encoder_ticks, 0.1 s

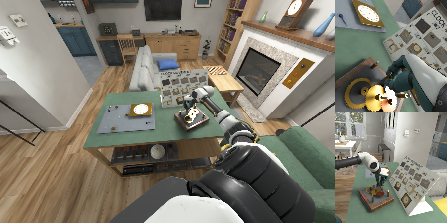R joints 12 51 81 60 -60 -18, 476 -536 96, 0 -1 -100, 99 16 0, 5, tips 16 35 124, 24 57 125, 6 54 125, -10 43 56, -22 42 51. Torso joints 444. Base. Head -35 46. Camera 57 -54 698, 57 -40 -72, -58 -81 0
2183,2633,2972,2735,1360,1838,5,16,35,124,24,57,125,6,54,125,-10,43,56,-22,42,51,444,0,0,2048,1645,2570

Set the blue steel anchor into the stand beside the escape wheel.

2183,2626,2966,2731,1364,1833,0,16,46,121,22,49,122,6,50,124,-11,42,56,-22,42,51,444,0,0,2048,1645,2570
